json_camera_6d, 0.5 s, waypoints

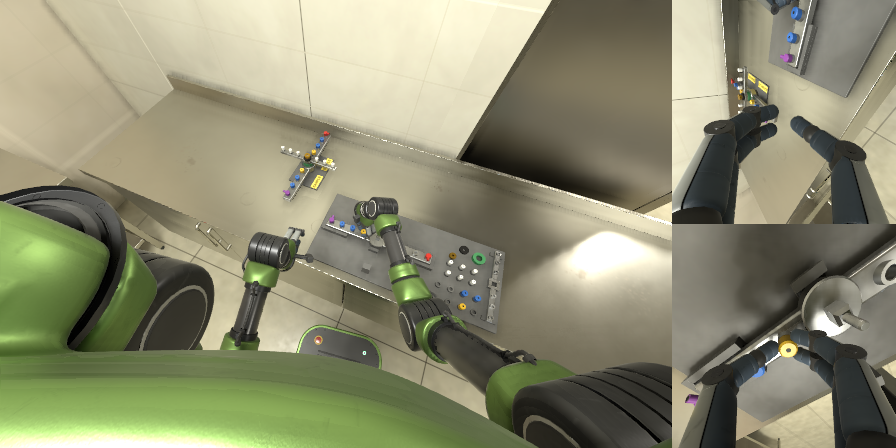R 108 25 978, 3 53 85, 59 67 -44, 13, tips 0 -14 143, 12 16 146, -12 17 146. L -124 47 803, 19 -35 92, -16 91 38, 13, tips 0 16 145, 12 -14 146, -12 -14 146. Base. Camera 941, 0 -47 -88
{"right": {"position": [0.108, 0.025, 0.978], "rotation": [0.806, -0.513, 0.295, 0.591, 0.673, -0.444], "gripper": 0.013, "thumb": [0.000, -0.014, 0.143], "index": [0.012, 0.016, 0.146], "middle": [-0.012, 0.017, 0.146]}, "left": {"position": [-0.124, 0.047, 0.803], "rotation": [0.970, 0.215, -0.117, -0.157, 0.913, 0.377], "gripper": 0.013, "thumb": [0.000, 0.016, 0.145], "index": [0.012, -0.014, 0.146], "middle": [-0.012, -0.014, 0.146]}, "base": [0.000, 0.000, 0.000]}

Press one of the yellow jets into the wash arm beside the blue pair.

{"right": {"position": [0.108, 0.025, 0.975], "rotation": [0.806, -0.514, 0.294, 0.591, 0.674, -0.442], "gripper": 0.015, "thumb": [0.000, -0.015, 0.143], "index": [0.012, 0.017, 0.146], "middle": [-0.012, 0.017, 0.146]}, "left": {"position": [-0.125, 0.048, 0.802], "rotation": [0.970, 0.215, -0.117, -0.157, 0.912, 0.378], "gripper": 0.013, "thumb": [0.000, 0.016, 0.145], "index": [0.012, -0.015, 0.147], "middle": [-0.012, -0.015, 0.147]}, "base": [0.000, 0.000, 0.000]}
